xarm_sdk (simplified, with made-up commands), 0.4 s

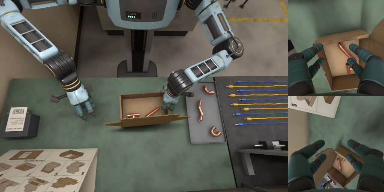R 536 -231 197, 50 21 -84, -78 -32 -55, 46, tips 19 -31 131, 19 32 131, -19 31 131, -19 -31 131. L 474 114 125, 1 0 -100, 99 -13 1, 54, tips 19 35 131, 19 -35 131, -19 -35 131, -19 35 131. Base. Camera 667 -48 795, -31 7 -95, 4 100 6
right.set_servo_cartesian([536.3, -231.4, 196.5, -146.9, 0.2, -67.7])
right.set_gripper_position(354)
right.move_thumb(18.6, -31.2, 130.9)
right.move_index(18.6, 31.5, 130.9)
right.move_middle(-18.6, 31.0, 130.8)
right.move_ring(-18.6, -31.1, 130.9)
left.set_servo_cartesian([474.1, 114.5, 124.7, 179.3, 0.0, 82.3])
left.set_gripper_position(412)
left.move_thumb(18.7, 35.1, 131.0)
left.move_index(18.6, -35.3, 131.4)
left.move_middle(-18.6, -35.0, 131.3)
left.move_ring(-18.6, 34.9, 131.1)
base.move(0.0, 0.0, 0.0)

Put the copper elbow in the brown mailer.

right.set_servo_cartesian([536.2, -231.3, 196.8, -146.9, 0.1, -67.7])
right.set_gripper_position(358)
right.move_thumb(18.6, -31.4, 131.0)
right.move_index(18.6, 32.0, 130.6)
right.move_middle(-18.6, 31.4, 130.6)
right.move_ring(-18.6, -31.4, 130.7)
left.set_servo_cartesian([449.4, 244.1, 119.9, 179.7, -0.2, 69.8])
left.move_thumb(18.7, 35.7, 130.9)
left.move_index(18.6, -35.5, 131.4)
left.move_middle(-18.6, -35.5, 131.2)
left.move_ring(-18.6, 35.5, 130.9)
base.move(0.0, -0.1, 0.0)
